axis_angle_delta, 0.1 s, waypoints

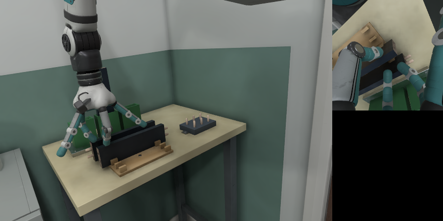R 545 -142 93, 0 0 -100, 92 -38 0, 37, tips 0 -27 146, 112 -36 130, 15 22 146, -15 21 147, -112 -36 130. Base. Camera 86 246 337, 51 -80 -31, -86 -50 -10

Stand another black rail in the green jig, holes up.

position: 0.0 0.0 -2.0; rotation: -0.84 0.33 0.42 0.3; gripper: 2.8; thumb: 0.0 0.3 0.0; index: 0.1 0.0 -0.1; middle: -0.2 -0.4 0.0; ring: 0.3 -0.4 0.0; little: -0.1 0.0 -0.1
base: 0.0 0.0 0.0
